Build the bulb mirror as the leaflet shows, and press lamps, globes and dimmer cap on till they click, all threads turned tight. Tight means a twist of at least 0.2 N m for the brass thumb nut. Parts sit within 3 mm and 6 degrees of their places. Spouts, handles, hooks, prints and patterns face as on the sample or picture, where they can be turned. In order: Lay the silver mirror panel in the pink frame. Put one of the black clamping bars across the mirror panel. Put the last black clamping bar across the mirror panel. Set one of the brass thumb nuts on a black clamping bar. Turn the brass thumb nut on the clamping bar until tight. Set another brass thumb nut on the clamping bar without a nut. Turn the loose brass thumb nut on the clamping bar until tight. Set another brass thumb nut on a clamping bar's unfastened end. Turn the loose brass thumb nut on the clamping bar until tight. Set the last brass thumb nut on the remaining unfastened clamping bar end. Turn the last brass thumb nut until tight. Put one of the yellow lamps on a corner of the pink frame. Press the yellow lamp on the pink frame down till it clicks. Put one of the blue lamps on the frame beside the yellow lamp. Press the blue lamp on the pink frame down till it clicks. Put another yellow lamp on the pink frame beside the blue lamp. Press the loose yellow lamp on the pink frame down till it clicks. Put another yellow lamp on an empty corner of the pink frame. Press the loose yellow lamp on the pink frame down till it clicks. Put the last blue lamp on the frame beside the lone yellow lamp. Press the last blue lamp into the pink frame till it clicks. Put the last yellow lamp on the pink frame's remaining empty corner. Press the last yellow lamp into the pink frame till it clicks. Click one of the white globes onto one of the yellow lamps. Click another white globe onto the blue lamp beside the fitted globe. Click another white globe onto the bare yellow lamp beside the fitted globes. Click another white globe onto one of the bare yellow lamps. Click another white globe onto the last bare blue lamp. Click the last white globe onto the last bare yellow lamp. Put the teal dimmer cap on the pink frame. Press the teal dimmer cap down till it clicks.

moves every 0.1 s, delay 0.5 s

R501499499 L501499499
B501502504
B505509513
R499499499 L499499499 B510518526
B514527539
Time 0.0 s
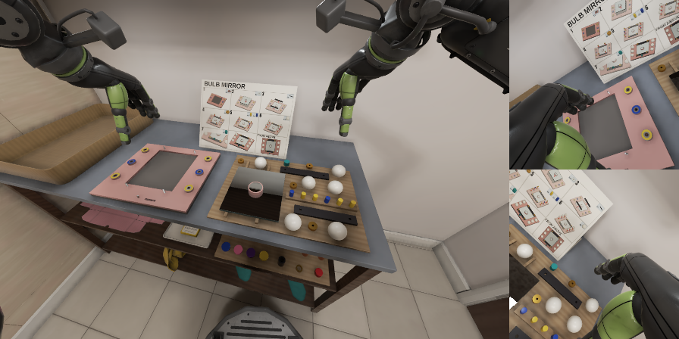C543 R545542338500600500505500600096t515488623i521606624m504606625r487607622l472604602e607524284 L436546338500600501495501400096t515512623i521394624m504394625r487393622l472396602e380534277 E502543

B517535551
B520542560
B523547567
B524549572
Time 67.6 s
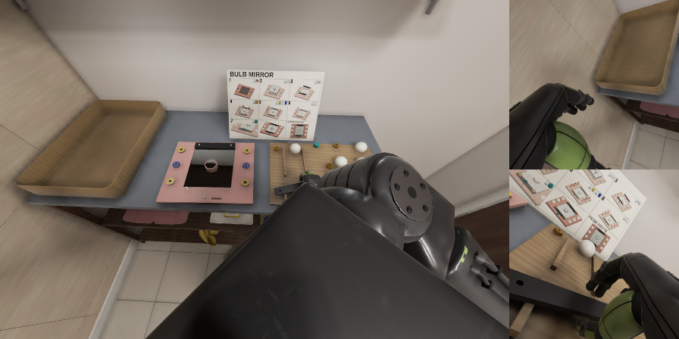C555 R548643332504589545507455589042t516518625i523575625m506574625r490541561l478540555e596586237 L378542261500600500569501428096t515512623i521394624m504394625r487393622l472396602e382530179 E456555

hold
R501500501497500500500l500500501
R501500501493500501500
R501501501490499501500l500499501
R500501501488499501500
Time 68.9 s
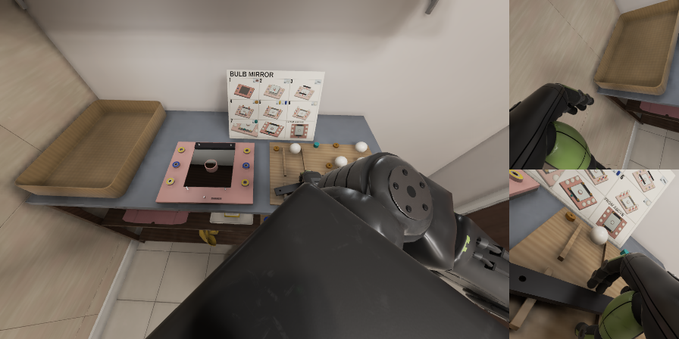C555 R548644330501598522506478597047t515516624i523577625m506577625r490540566l478539560e604582250 L378542261500600500569501428096t515512623i521394624m504394625r487393622l472396602e382530179 E456555

R500499500
hold
hold
R500500500500497501500e499499496
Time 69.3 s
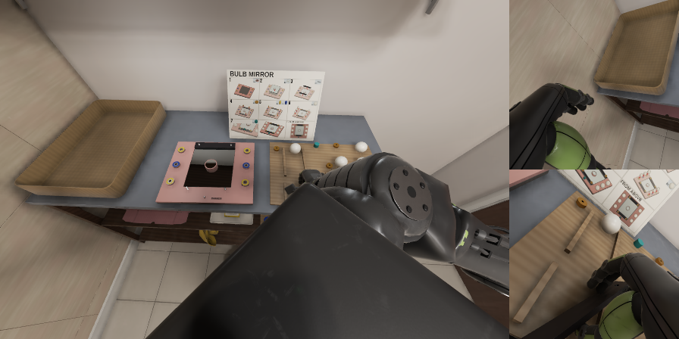C555 R548645329500600503505497600047t515516624i523577625m506578625r490540566l478539560e607581258 L378542261500600500569501428096t515512623i521394624m504394625r487393622l472396602e382530178 E456555

R500500500501494501500e500497491
R501499499502490501500e495499480
R500499498502486501500t500502500i500498500m500498500e489504470
R500499497503484501500t500504500e486505467
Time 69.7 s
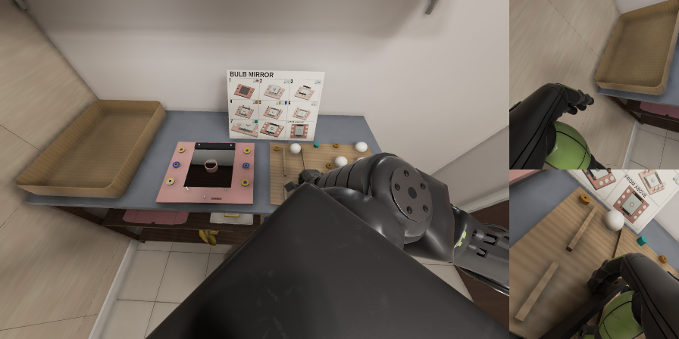C555 R548645329500600500505500600047t515516624i523577625m506578625r490540566l478539560e607582259 L378542261500600500569501428096t515512623i521394624m504394625r487393622l472396602e382530179 E456555

R500498498503483502500t500501500i500499500e487503471
R501498498503483502500t500503500i500498500m500498500e489502478
R501499499503483501500t500501500i500499500e492501484
R501500499503483501500t500504500i500495500m500495500e494501489
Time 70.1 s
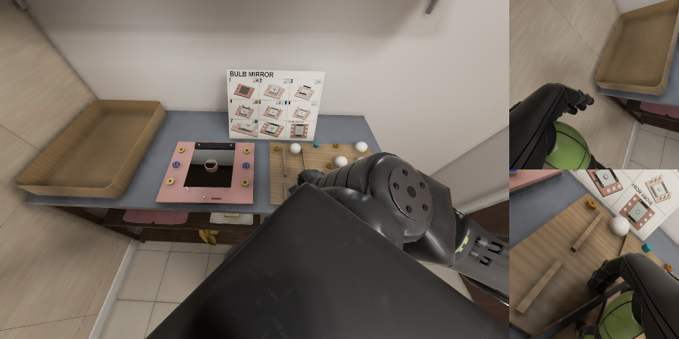C555 R548645329499600502493498600047t515516624i523577625m506577625r490540566l478539560e606581254 L378542261500600500569501428096t515512623i521394624m504394625r487393622l472396602e382530178 E456555

R501499499503483502500t500502500i500499500m500499500e496500493
R501499499503483502500t500507499i500497500m500497499r500500499l500501499e498500496
R500498499503483501500t500504500i500495500m500495500r500500501l501500500e500499500
R500499499503483501500t500504500i500495500m500495500r500500501e502499503
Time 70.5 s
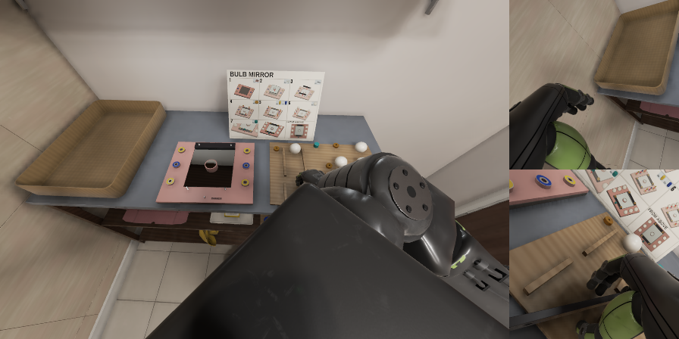C555 R547645328495600506468493595041t515519624i523575625m506575625r490540566l478539560e600583242 L378542261500600500569501428096t515512623i521394624m504394625r487393622l472396602e382530179 E456555

R500499499503483501500t500503500i500495500m500496500r500500501e503499505
R500499499503483501500t500503500i500495500m500495500e504499507
R500499499503483502500t500504500i500495500r500500499e505499509
R500500499502485502500e504501508
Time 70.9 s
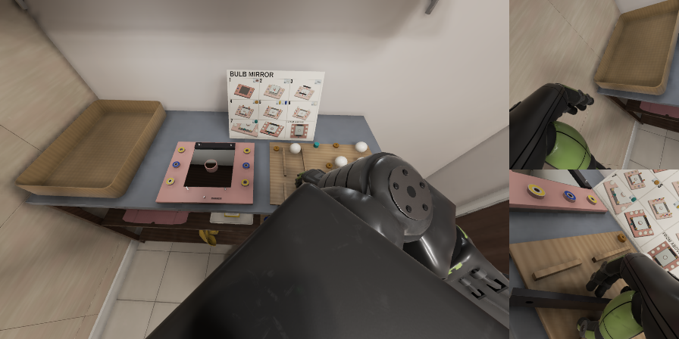C555 R547644328491599508445488583033t515524624i523572625m506571625r490540566l478539559e599583239 L378542261500600500569501428096t515512623i521394624m504394625r487393622l472396602e382530179 E456555

R500499499501489501500e501503505
R500499500501494500500t500507498i500496499m500496499r500500498l500501498
Rt499500500i500499500m500499500r500501500l500501500
R499500500500499500500t500506499i500497499m500497499r500500499l500500499
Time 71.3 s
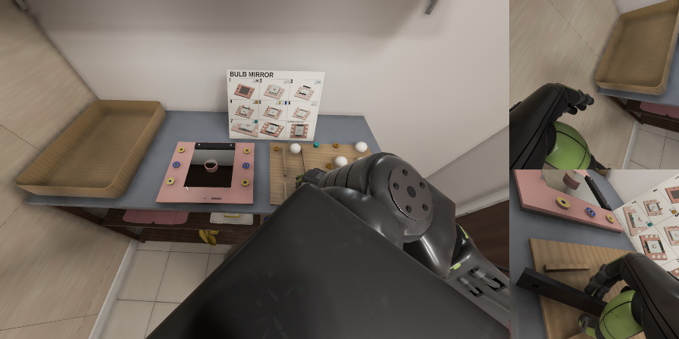C555 R547644327487599510426483565023t515527624i523565625m506565625r490540567l479539560e600583241 L378542261500600500569501428096t515512623i521394624m504394625r487393622l472396602e382530179 E456555

Rt500498501i500501500m500500501r500500501l500500501
Rt500504499i500498499m500497499r500500499l500499500
Rt500502501i500497501m500496501r500500501l500500501
Ri500497501m500495500
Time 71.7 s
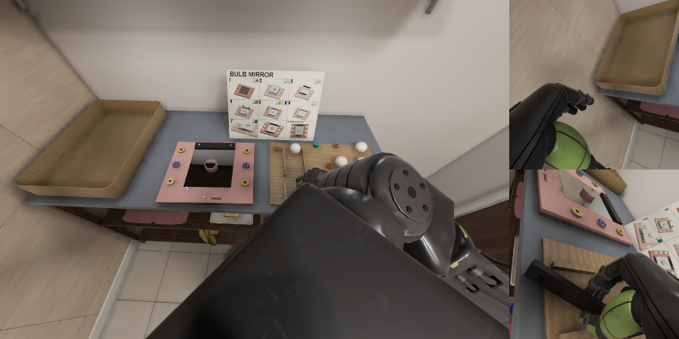C555 R547644327484598510418481554014t515532623i523561625m506562625r490540565l479539559e600583243 L378542261499600500569501428096t515512623i521394624m504394625r487393622l472396602e382530179 E456555

Rt500502501i500497501
Rt500504500i500495500m500497500
Rt499500500i500494500m500500499
Ri500494500
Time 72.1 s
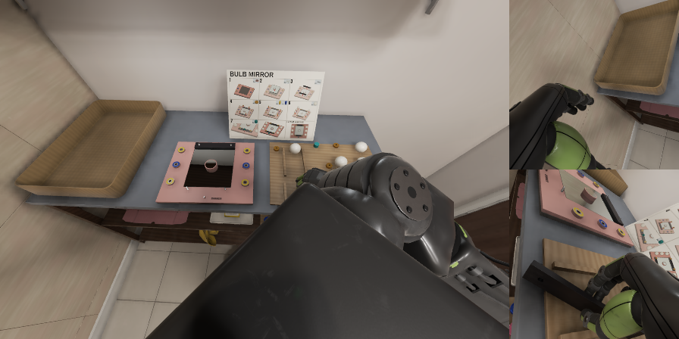C555 R547644327484598510418481554011t515534623i523560624m506560625r490540565l479539559e601583243 L378542261499600500569501428096t515512623i521394624m504394625r487393622l472396602e382530179 E456555

Rt501507497i499497498m500496498r500500499
Rt502516495i498495497m499493498r500500497l500500497
Rt503522492i498493496m499491497l501500497
R500499501t502520493i498492496r500500497
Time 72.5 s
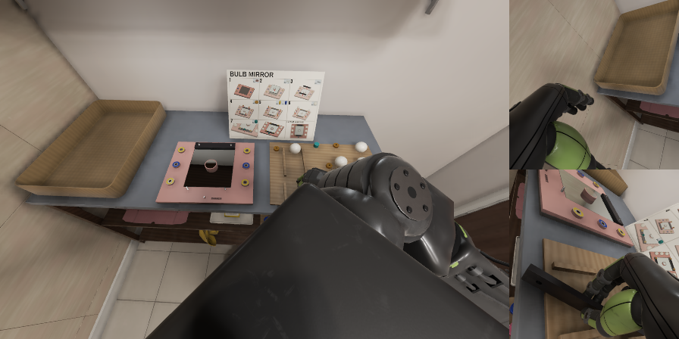C555 R547644327484598510418481554006t515536625i524556626m506557626r490540566l479539560e601583243 L378542261500600500569501428096t515512623i521394624m504394625r487393622l472396602e382530179 E456555

Rt502518493i498491496m500491495r500500497l501501498
Rl501500498
Rr500500497l500500498
Rm499491496r500500497l500500498
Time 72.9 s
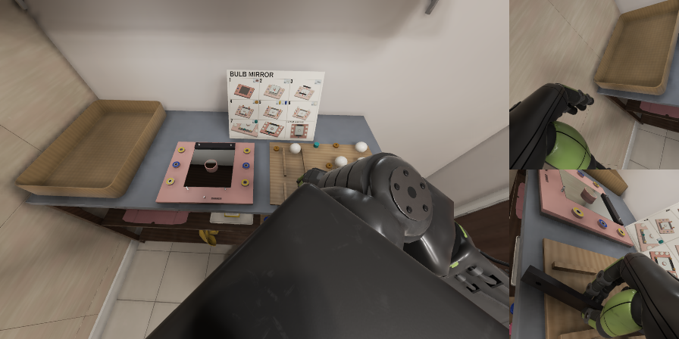C555 R547644327484598510418481554004t515537624i523555626m506556625r490540564l478539558e601583243 L378542261500600500569501428096t515512623i521394624m504394625r487393622l472396602e382530179 E456555

hold
Rr500501497l500501498
hold
hold
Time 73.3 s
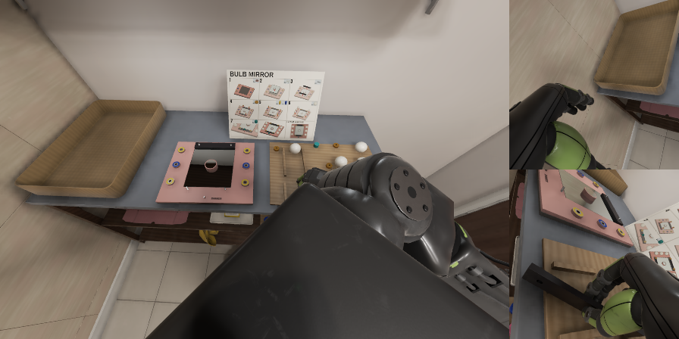C555 R547644327484598510418481554003t515538624i523555625m507556625r490540560l479540555e601583243 L378542261500600500569501428096t515512623i521394624m504394625r487393622l472396602e382530179 E456555

R499495500r499501499l500501499e497503497
R499490500e496504495
R499487502500502500500e496503496
R499487504499504498500t502517494r500501499l500501499e499501500
R498491508497508495500e504498508
R496495513495513493500
R496496516494516493500
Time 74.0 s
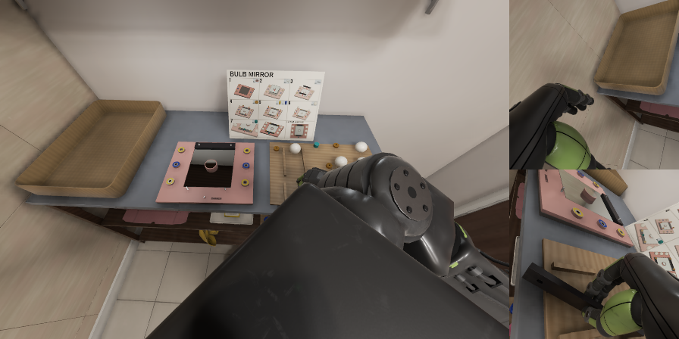C555 R547643327484598510418481554003t515538624i523555625m507556625r490541557l478541552e600584243 L378542261499600500569501428096t515512623i521394624m504394625r487393622l472396602e382530179 E456555

R496497517494516493500
R496497517493516493500
R496498516493516493500
R496498516493516494500m499490495r500501500
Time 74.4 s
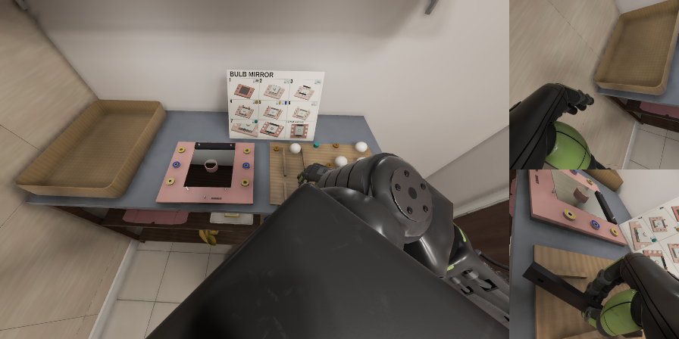C555 R547639329488599509421485559003t515537624i523555625m507556625r490542556l478542551e600584243 L378542261499600500569501428096t515512623i521394624m504394625r487393622l472396602e382530179 E456555

R496498517492516495500
R497499517491517495500
R497500516491516495500
R498500516491516496500
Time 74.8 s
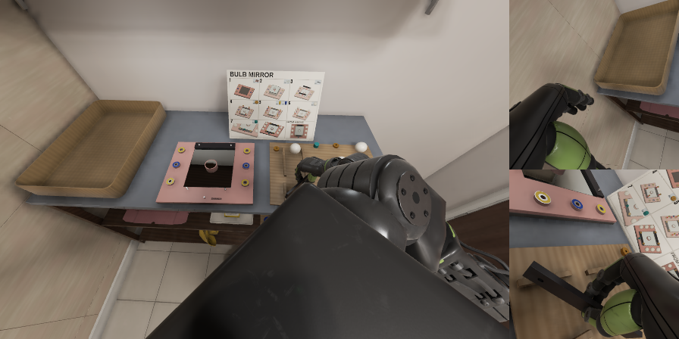C555 R546638335501600501437500577003t515537624i523555625m507556625r490542556l478542551e599593252 L378542261499600500569501428096t515512623i521394624m504394625r487393622l472396602e382530179 E456555

R498500516491516497500
R497500516491515498500
R497501516491515498500
R498502516490516498500
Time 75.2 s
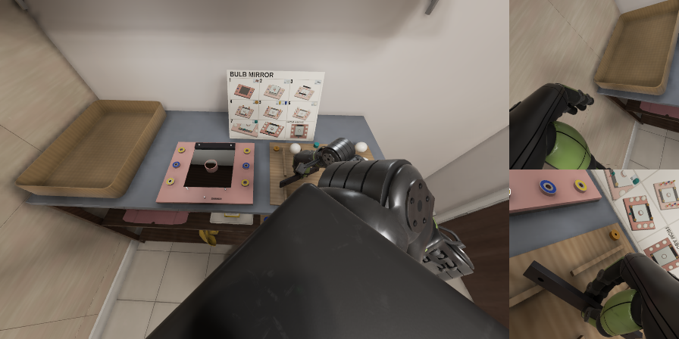C555 R545637342508599488459515590003t515537624i523555625m507555625r490543556l478542551e596601267 L378542261500600500569501428096t515512623i521394624m504394625r487393622l472396602e382530178 E456555

R499502516490516499500
R499501513492513499500
R499500510494510499500e497496520
R499500505496506500500e501495512
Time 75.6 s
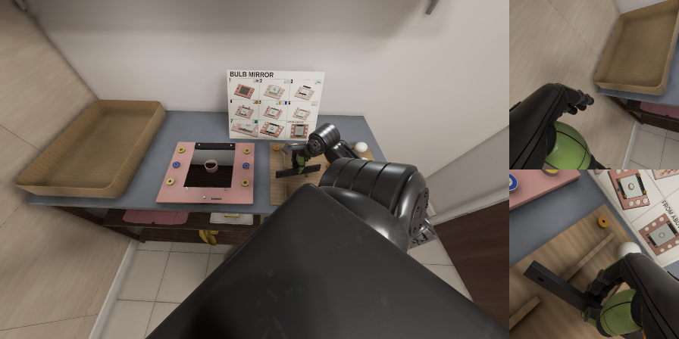C555 R544638348508596472482529594003t515537624i523555625m507555625r490543556l478542551e592605283 L378542261500600500569501428096t515512623i521394624m504394625r487393622l472396602e382530178 E456555

hold
hold
hold
hold
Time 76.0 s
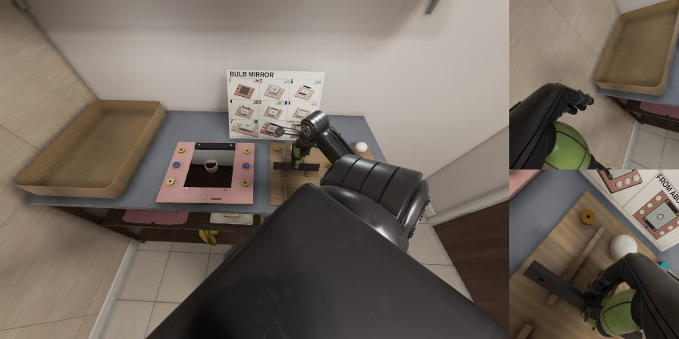C555 R543639355502591458504542591003t515537624i523555625m507555625r490543556l478542551e586607295 L378542261500600500569501428096t515512623i521394624m504394625r487393622l472396602e382530178 E456555

Ri499492497m498490494
R501499499
hold
hold
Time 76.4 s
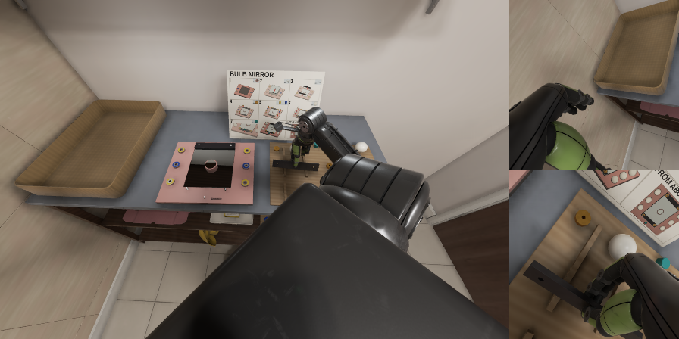C555 R543639356500589454509546589003t515537624i523555625m507555625r490543556l478542551e586605298 L378542261500600500569500428096t515512623i521394624m504394625r487393622l472396602e382530178 E456555

hold
R500500499
R500501499
R500503499
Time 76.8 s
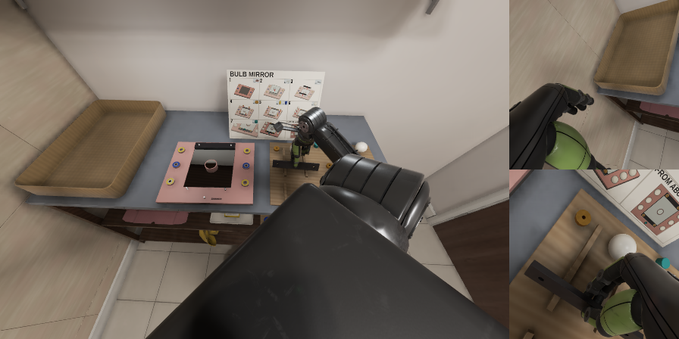C555 R543639356500589454509545589003t516537624i524555625m506555624r490543556l478542551e587605298 L378542261500600500569500428096t515512623i521394624m504394625r487393622l472396602e382530178 E456555

R500504499
R501504499
R501504499
R500504499
R500503500
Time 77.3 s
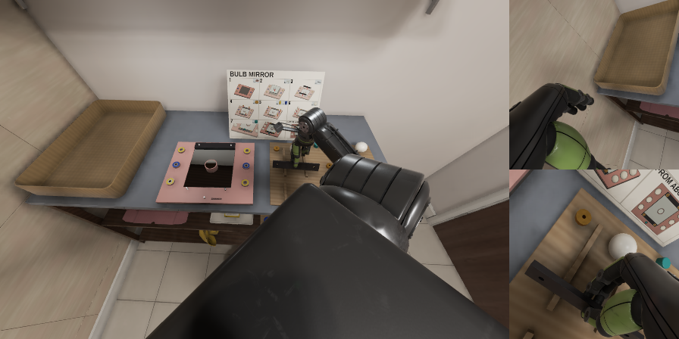C555 R543639356500589454509545589003t516537624i524555625m506555624r490543556l478542551e587605298 L378542261500600500569500428096t515512623i521394624m504394625r487393622l472396602e382530178 E456555

R500502500
R500499499
hold
hold
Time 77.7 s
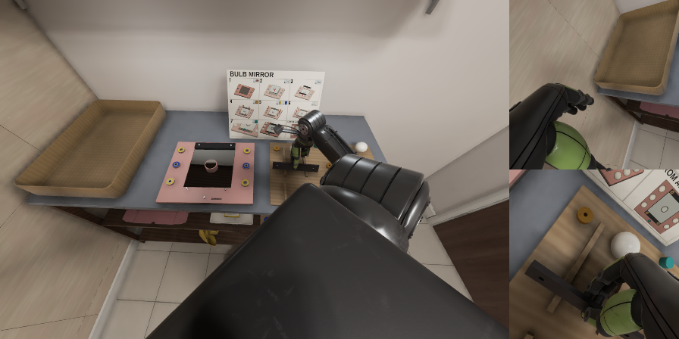C555 R543641356500589454509545589003t516537624i524555625m506555624r490543556l478542551e586606297 L378542261500600500569500428096t515512623i521394624m504394625r487393622l472396602e382530178 E456555

hold
hold
hold
Rt501516494i498493497m499492496
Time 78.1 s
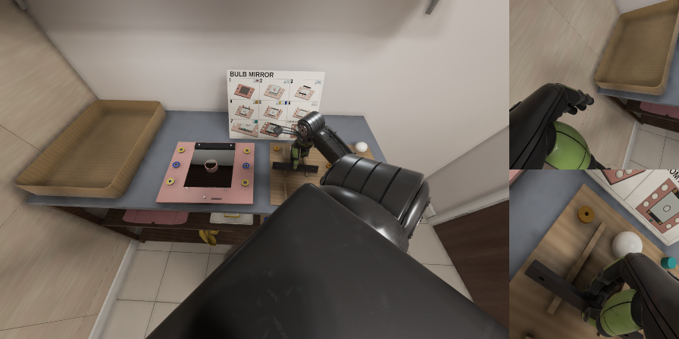C555 R543642356500589454509545589003t515537624i524555625m506555624r490543556l478542551e586606297 L378542261500600500569501428096t515512623i521394624m504394625r487393622l472396602e382530178 E456555

Rt501507498i499497499m500496499
Rt500499500i500501500m500501500
Rt500497500i500503500m500502500
Rt500496500i500504500m500504500
Rt500488500i500514500m500514500r500499502l500499501
Rt500482500i500519500m500520501r500500504l501498505
Rt500485500r500499504l501497505
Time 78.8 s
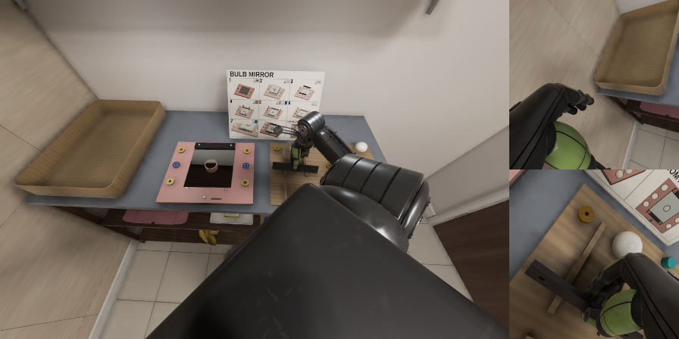C555 R543642356500589454509545589004t515536624i524555625m506555625r490543556l478542551e586606297 L378542261500600500569500428096t515512623i521394624m504394625r487393622l472396602e382530178 E456555

Rt500492500r500498506l500499504
Rm500502500r500498505l500500503
Rr500499504l500500503
hold
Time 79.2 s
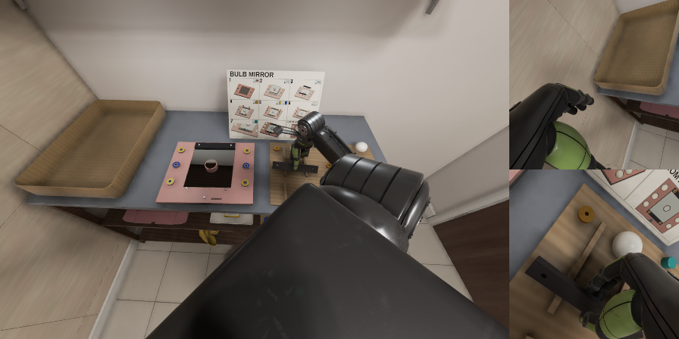C555 R543642356500589454509545589021t515528625i524565625m506564625r490542557l478542551e586606297 L378542261500600500569500428096t515512623i521394624m504394625r487393622l472396602e382530178 E456555

Rr500500502
Rl501500501
hold
hold
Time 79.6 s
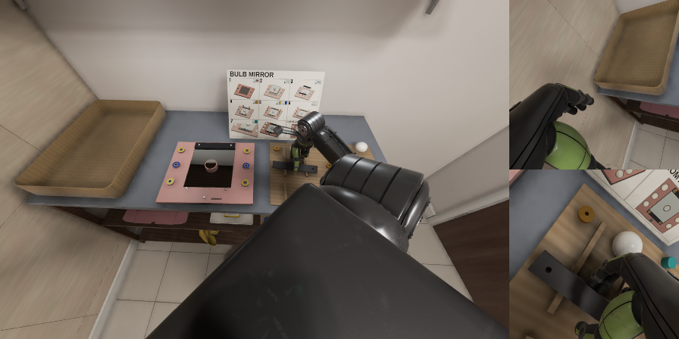C555 R543642356500589454509545589045t515517625i524577625m506577625r490540564l478540557e586606297 L378542261500600500569500428096t515512623i521394624m504394625r487393622l472396602e382530178 E456555

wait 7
R500499500
R500499502
R501500503
R501500503
R500500503
R500500503
hold
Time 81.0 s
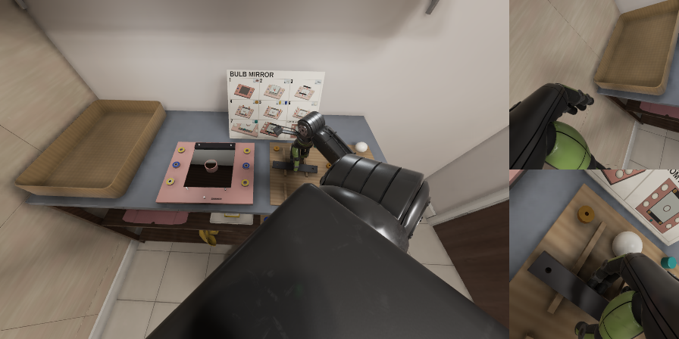C555 R543642356500589454509545589045t515517625i524577625m506577625r490540566l479540559e586606297 L378542261500600500569500428096t515512623i521394624m504394625r487393622l472396602e382530178 E456555

hold
R502499498505500500500
R503499497510501500500
R505499495514501500500
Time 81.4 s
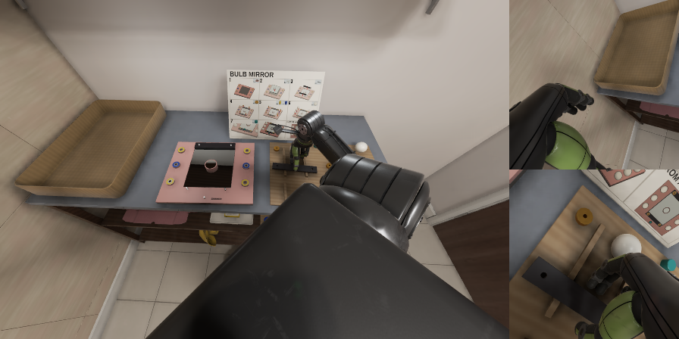C555 R543643357500589454509546589045t515517625i524577625m506577625r490540566l479540559e586606298 L378542261500600500569500428096t515512623i521394624m504394625r487393622l472396602e382530178 E456555

R506499495518501500500
R506500494519501499500
R506500494519501499500
R506501495517501500500
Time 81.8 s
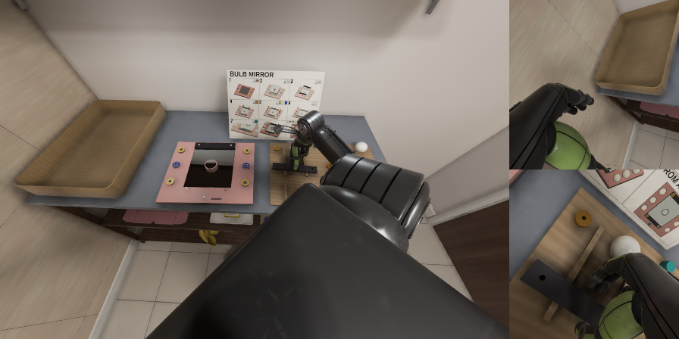C555 R543643358500590457509543590045t515517625i524577625m506577625r490540566l479540559e586606297 L378542261500600500569500428096t515512623i521394624m504394625r487393622l472396602e382530178 E456555

R504503496513501500500
R502504497507500500500
R501504499
hold
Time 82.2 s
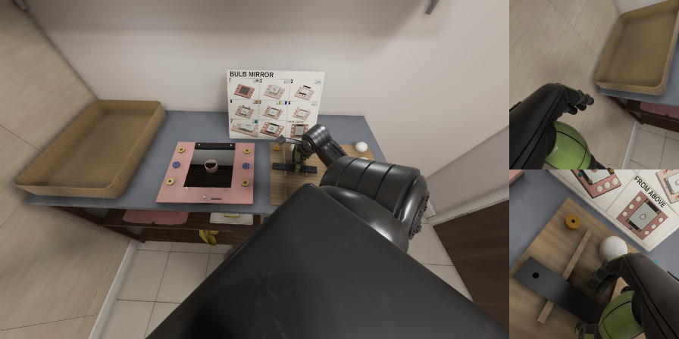C555 R545643357500598480511519598045t515517625i524577625m506577625r490540566l479540559e589608283 L378542261500600500569500428096t515512623i521394624m504394625r487393622l472396602e382530178 E456555

R500501500
R500500500
hold
hold
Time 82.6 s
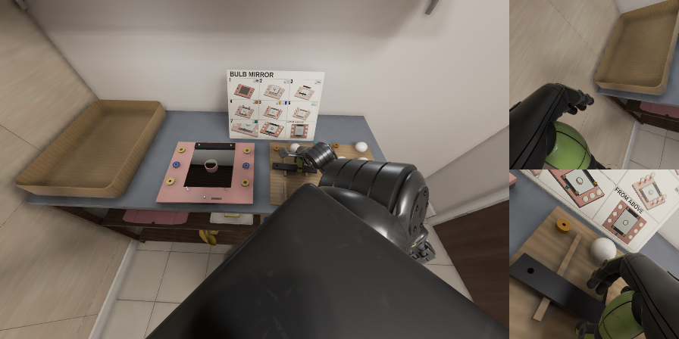C555 R547644356500600500512500599045t515517625i524577625m506577625r490540566l479540559e589608270 L378542261500600500569501428096t515512623i521394624m504394625r487393622l472396602e382530179 E456555

hold
Rt500506500i500495500m500495500
hold
Ri500495500m500495500
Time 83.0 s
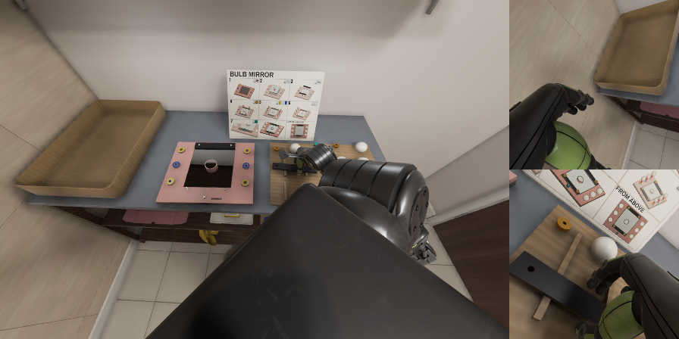C555 R547645356500600500511500599045t515517625i524577625m506577625r490540566l479540559e589608270 L378542261500600500569501428096t515512623i521394624m504394625r487393622l472396602e382530178 E456555

Rt500505500i500495500m500495500
Rt500505500i500495500m500495500
Rt500505500i500495500m500495500
Rt500501500i500499500m500499500
Rt500508498i499497499m500497499r500500499
Rt501516495i499494498m500494497r500500497l500500497
